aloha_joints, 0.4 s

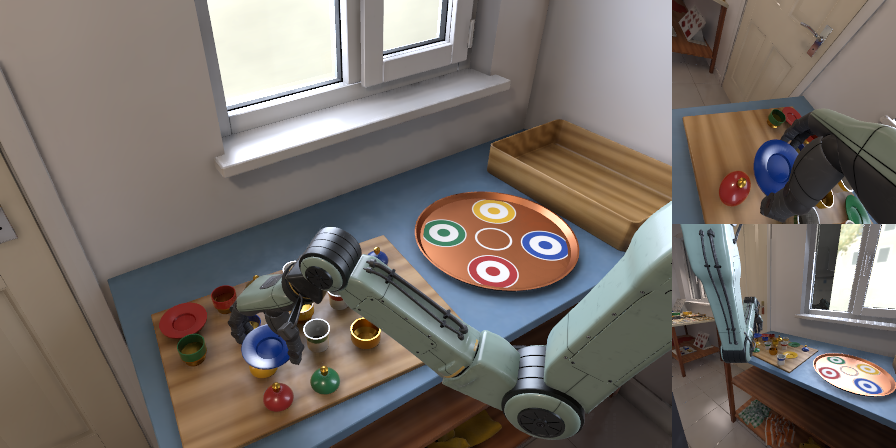R joints -36 11 112 -5 -86 7, 524 323 865, 0 1 -100, 89 46 1, 90, tips 20 3 149, 31 111 150, 8 112 150, -13 50 69. Torso joints 616. Base. Camera -27 502 1543, 69 -41 -60, -54 -84 -4
[-0.627, 0.195, 1.952, -0.090, -1.500, 0.130, 0.78, 0.020, 0.003, 0.149, 0.031, 0.111, 0.150, 0.008, 0.112, 0.150, -0.013, 0.050, 0.069, 0.616, 0.000, 0.000, 0.000]

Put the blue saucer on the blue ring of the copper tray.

[-0.452, 0.064, 2.104, -0.069, -1.520, 0.098, 0.65, 0.020, 0.012, 0.150, 0.031, 0.106, 0.151, 0.008, 0.108, 0.150, -0.013, 0.051, 0.068, 0.616, 0.000, 0.000, 0.000]
